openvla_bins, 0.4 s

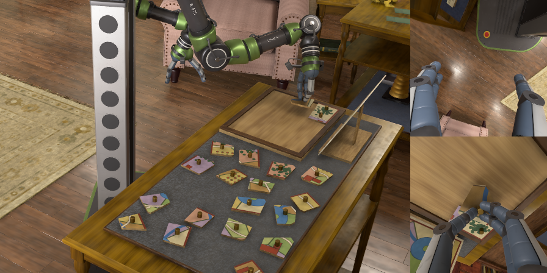R 345 -139 2094, -7 85 52, -16 -52 84, 2, tips 0 -10 146, 12 11 147, -12 8 147. L -80 -234 2463, 10 85 51, -99 7 8, 126, tips 0 75 145, 12 -74 147, -12 -74 147. Base. Camera 1826, 6 -85 -52

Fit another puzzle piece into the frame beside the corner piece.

134 131 149 128 127 127 0 128 128 128 128 128 128 128 128 128 128 128 128 128 128 128 255 128 128 128 128 128 128 128 128 128 128 128 128
